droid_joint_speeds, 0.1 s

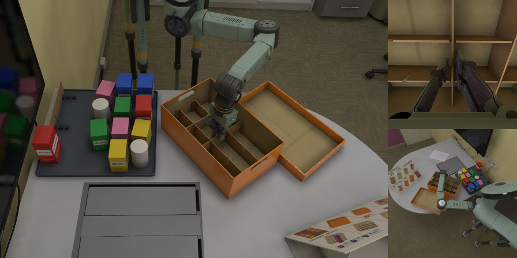R joints -48 99 83 102 80 95 17, 722 -32 77, 0 0 -100, -95 -30 0, 14. Torso joints 555. Base. Camera 1389 -469 1098, -55 28 -79, 37 93 6

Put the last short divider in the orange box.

[0.03, 0.24, -0.26, -0.01, -0.29, 0.19, -0.19, 0.88, -0.001, 0.000, 0.000, 0.00]
